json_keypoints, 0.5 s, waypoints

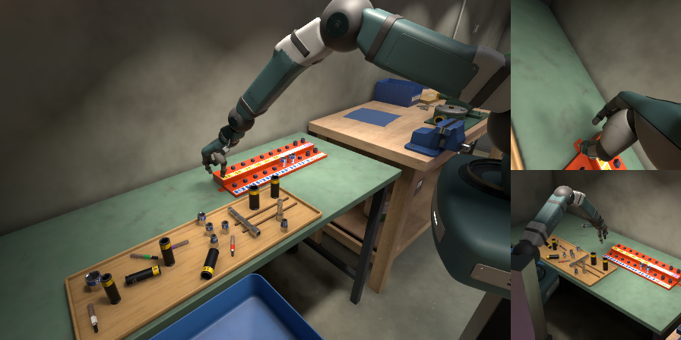R 758 -74 96, 1 -8 -100, 100 -1 1, 21, tips 15 21 124, 15 72 126, 7 43 74. Base. Camera 239 556 554, 44 -75 -49, -87 -49 -3
{"arm": {"points": [757.4, -64.0, 215.1, 737.9, -73.6, 95.3, 778.8, -74.2, 95.7], "thumb": [15.2, 21.4, 124.2], "index": [15.1, 71.8, 125.7], "middle": [6.7, 43.0, 73.6]}, "base": [0.0, 0.0, 0.000]}

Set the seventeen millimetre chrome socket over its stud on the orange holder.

{"arm": {"points": [795.0, 9.1, 196.6, 774.2, 8.7, 76.6, 815.7, 8.6, 76.6], "thumb": [15.1, 21.7, 124.2], "index": [15.9, 71.9, 125.7], "middle": [6.7, 43.4, 73.4]}}
